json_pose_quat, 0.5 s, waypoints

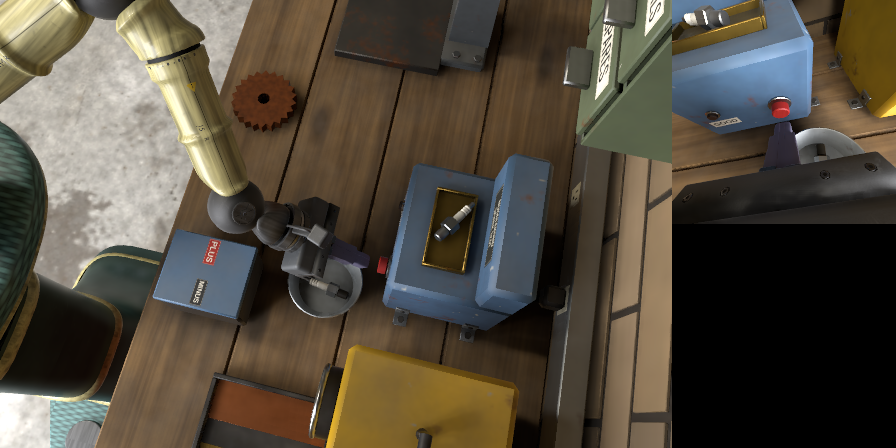R 129 -611 73, 1 -78 -63, -100 -1 -1, 0. Camera -105 -644 938, 31 9 -95, 24 -97 -2
{"arm": {"position": [0.129, -0.611, 0.073], "rotation": [0.302, 0.639, -0.636, 0.310], "gripper": 0.000}}

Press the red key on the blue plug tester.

{"arm": {"position": [0.130, -0.613, 0.072], "rotation": [0.302, 0.640, -0.635, 0.310]}}
